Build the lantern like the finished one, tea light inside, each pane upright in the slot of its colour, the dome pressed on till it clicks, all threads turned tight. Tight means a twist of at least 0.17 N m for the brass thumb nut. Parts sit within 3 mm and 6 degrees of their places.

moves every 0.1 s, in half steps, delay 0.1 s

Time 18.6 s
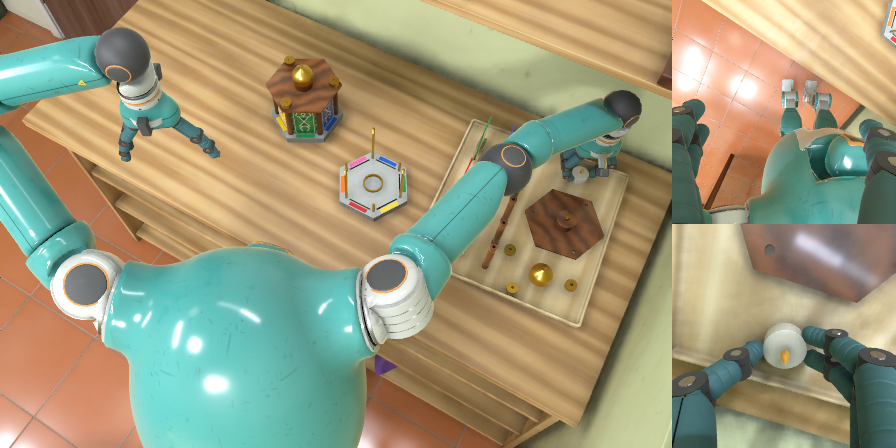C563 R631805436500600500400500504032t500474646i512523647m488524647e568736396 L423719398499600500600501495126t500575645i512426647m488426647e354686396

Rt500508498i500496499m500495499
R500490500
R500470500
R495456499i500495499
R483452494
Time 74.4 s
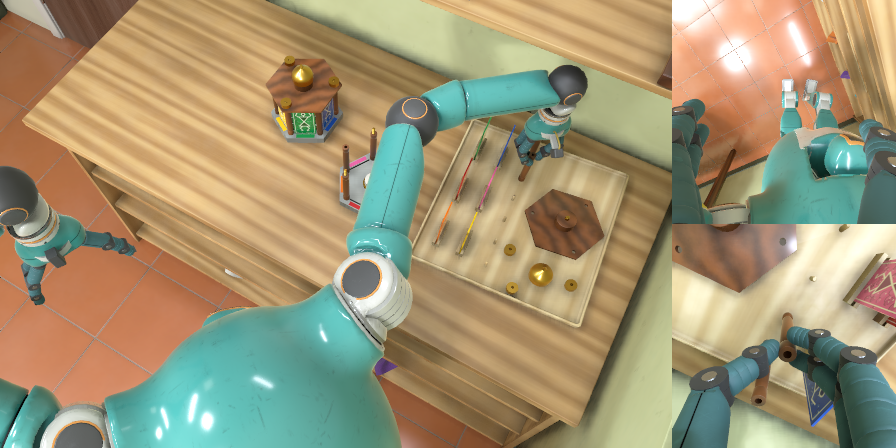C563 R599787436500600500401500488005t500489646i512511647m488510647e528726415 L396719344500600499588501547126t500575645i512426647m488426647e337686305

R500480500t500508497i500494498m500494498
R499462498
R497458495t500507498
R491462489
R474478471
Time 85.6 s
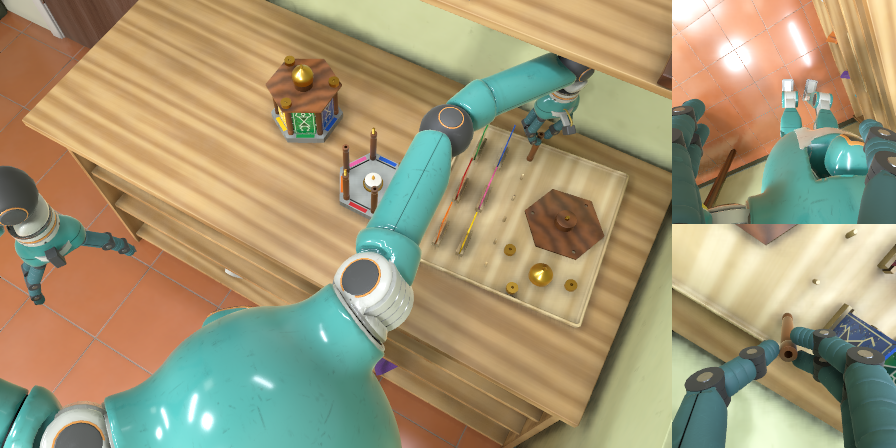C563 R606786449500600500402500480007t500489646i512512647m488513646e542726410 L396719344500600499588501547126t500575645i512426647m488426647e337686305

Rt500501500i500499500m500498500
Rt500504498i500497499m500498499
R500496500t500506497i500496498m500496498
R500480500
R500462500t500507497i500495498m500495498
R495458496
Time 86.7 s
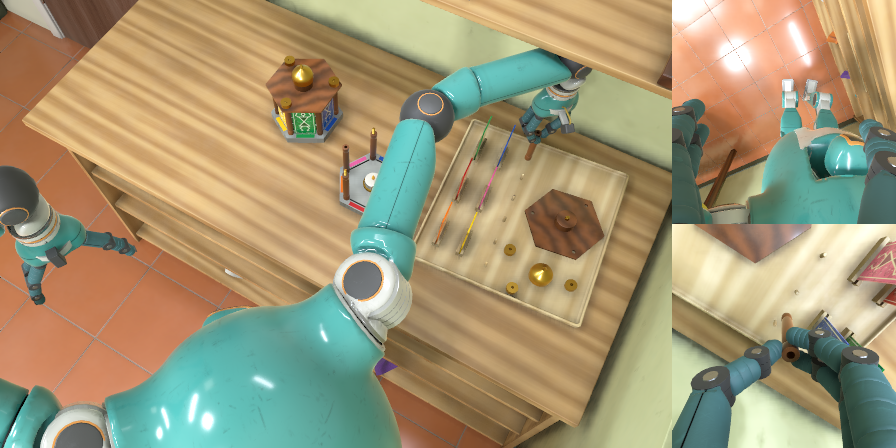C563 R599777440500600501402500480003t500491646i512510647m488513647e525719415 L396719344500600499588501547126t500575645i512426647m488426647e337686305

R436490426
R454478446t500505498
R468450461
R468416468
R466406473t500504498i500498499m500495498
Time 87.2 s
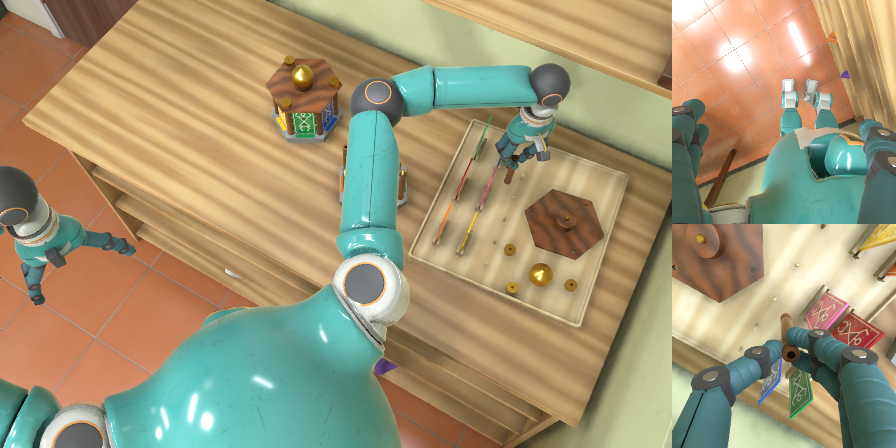C563 R585769424501600501402501479003t500491646i512510647m488513647e509711416 L396719344500600499588501547126t500575645i512426647m488426647e337685305

R461416481i500497499
R450444497t500505498m500494498
R430474515
R415496529t500505498i500498499m500495498
R410506536t500504498
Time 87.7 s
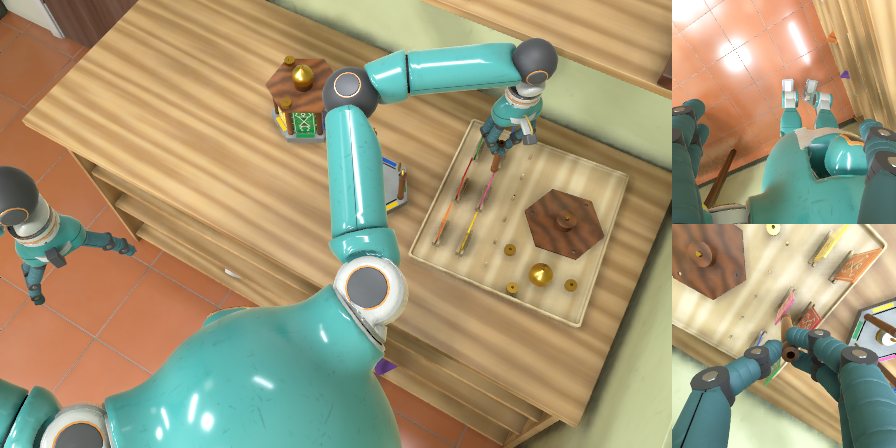C563 R570754423500600500402500479003t500491646i512510647m488513647e494706414 L396719344500600499588501547126t500575645i512426647m488426647e337686305

R404522542
R399538545
R394548545i500499499
R391550547
R404544542
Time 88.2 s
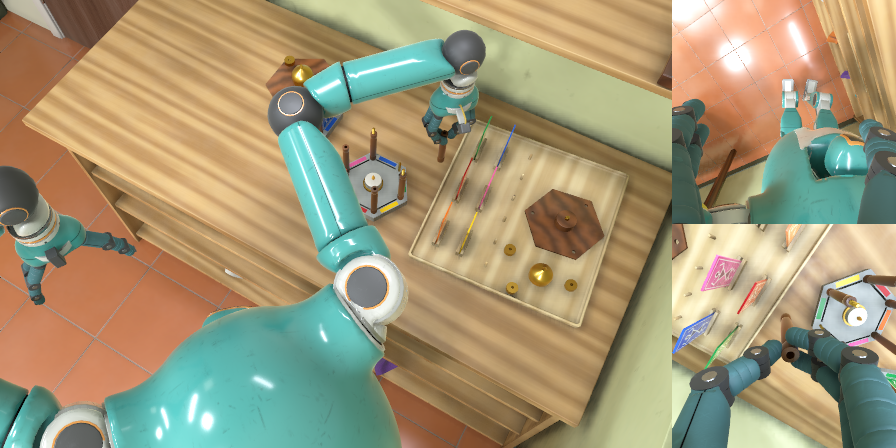C563 R540763436501600500402501479003t500491645i512510646m488512646e470715408 L396719344500600499588501547126t500575645i512426647m488426647e337685305

R429536532
R455532519t500505498i500498499
R483530507t500504499i500498500
R498520501
R502510499
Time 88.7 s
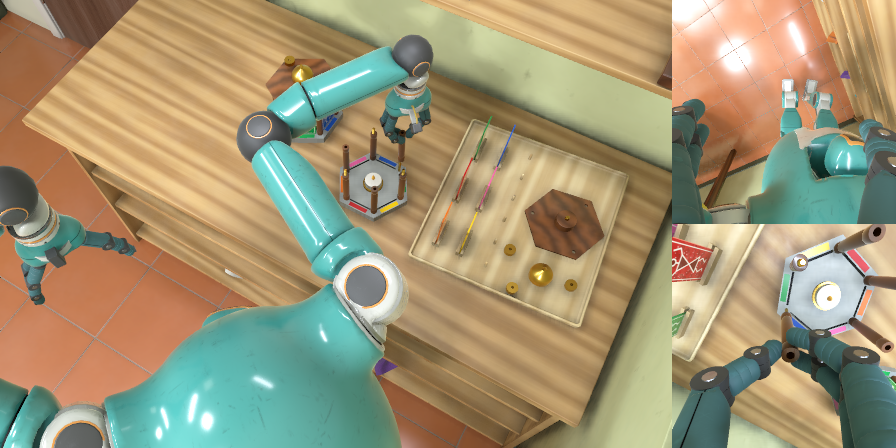C563 R529771440501600500402501479003t500491646i512510646m488512646e463721404 L396719344500600499588501547126t500575645i512426647m488426647e337685305

hold
hold
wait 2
R500502500
R500506500
R500510500
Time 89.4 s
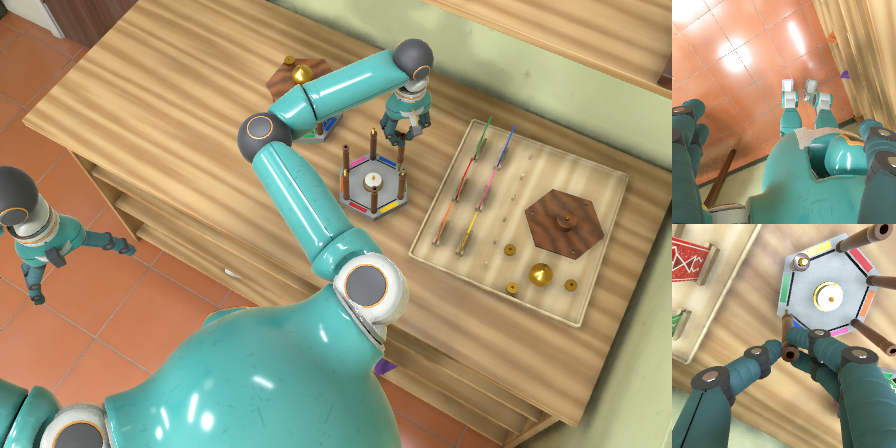C563 R529773440500600500402500479003t500491646i512510647m488512646e464721404 L396719344500600499588501547126t500575645i512426647m488426647e337686305

R500512500
R500512500
R500510500
R500510500
R500508500
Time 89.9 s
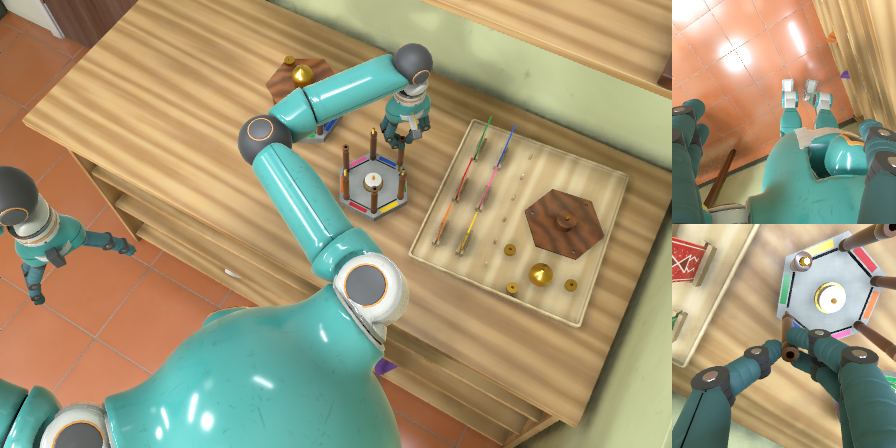C563 R529776440500600500402500479003t500491646i512510647m488512646e463723404 L396719344500600499588501547126t500575645i512426647m488426647e337686305

hold
hold
R500502500
R500508500
R500516500498500501500
R501526502
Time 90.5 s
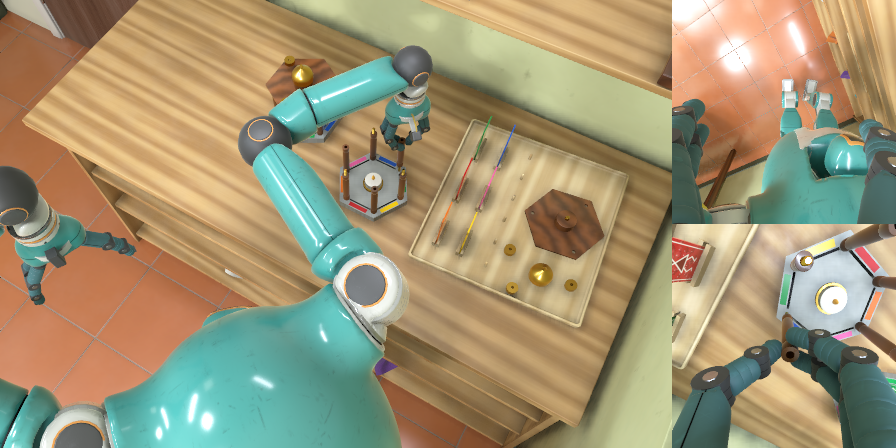C563 R529777440500600500402500479003t500491646i512510647m488512646e464724404 L396719344500600499588501547126t500575645i512426647m488426647e337685305

R501532502
R500526500
R500514500
R500506500
hold
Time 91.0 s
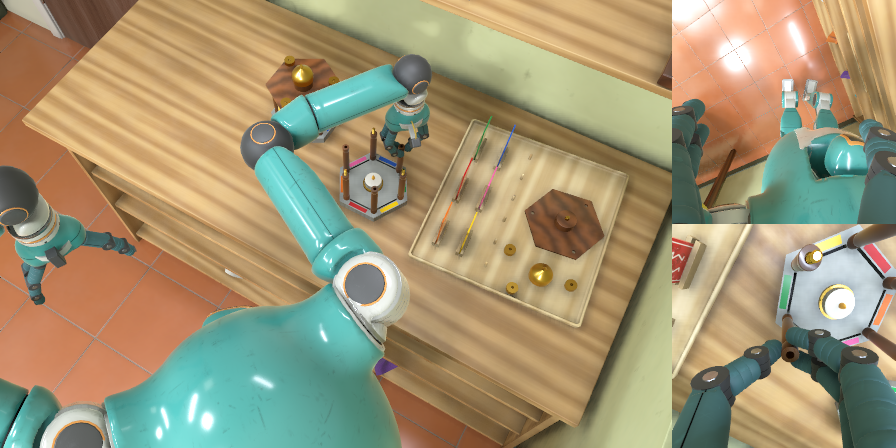C563 R529783441500600500402500479003t500491646i512510647m488512646e464728405 L396719344500600499588501547126t500575645i512426647m488426647e337685305

Rt500505498
Ri500498499
Rt500504498m500496499
Rt500501500i500499500m500499500
Rt500499500i500501500m500501500
Rt500498500i500503500m500502500
Rt500496500i500504500m500503500
Rt500496500i500505500m500504500
Ri500505500m500504500
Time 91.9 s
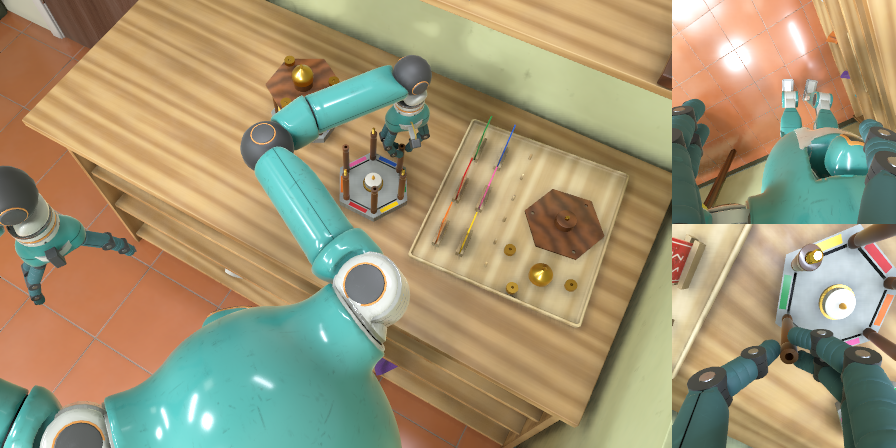C563 R529783441500600499402500479010t500487646i512513646m488515646e464728405 L396719344500600499588501547126t500575645i512426647m488426647e337686305

Rt500496500i500502500m500502500
R500496500m500499500
R500478500t500498499m500497500
R502458499
R503448494500506500500m500499500
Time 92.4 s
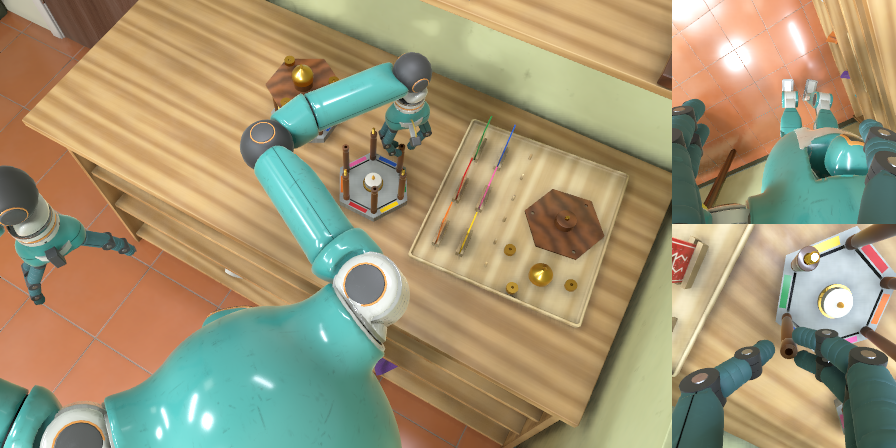C563 R529778440500600500402500479014t500483645i512515646m488515647e464725405 L396719344500600499588501547126t500575645i512426647m488426647e337685305

R509450483500512500500
R521460460500522500500
R529474439500530500500
R535488429500534500500
R537500425500534500500
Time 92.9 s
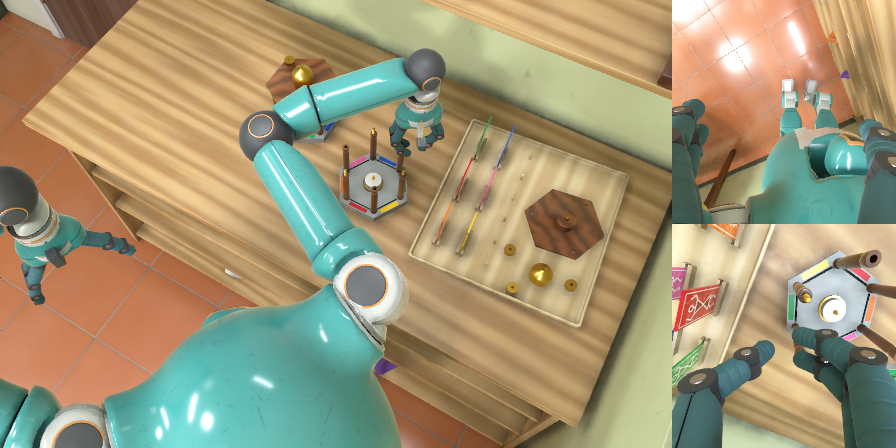C563 R535769428500600500400500501014t500483645i512515646m488515647e465720405 L396719344500600499588501547126t500575645i512426647m488426647e337686305

R541512416500538500500
R545518407499544498500e527504514
R545520407499544498500
R540520417500538500500
R529518442498528501500
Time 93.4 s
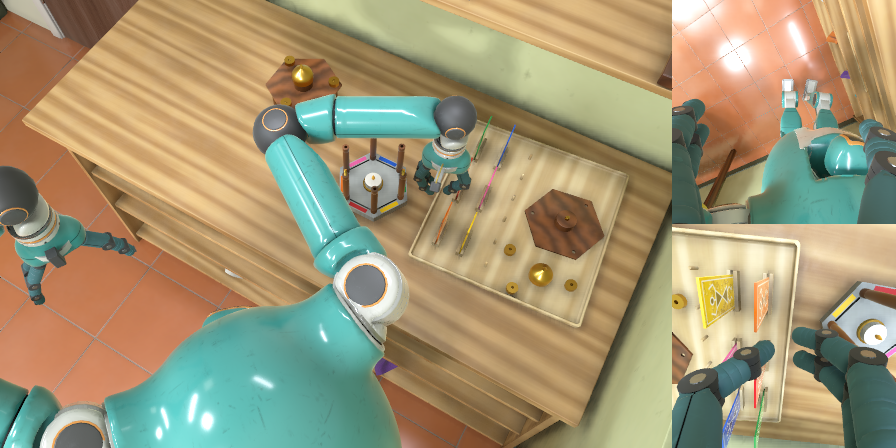C563 R548774403500600501408499540014t500483645i512515646m488515647e472722409 L396719344500600499588501547126t500575645i512426647m488426647e337686305

R516514468497516499500
R507508489499506498500t500501500
hold
R500500500
hold
R500502500
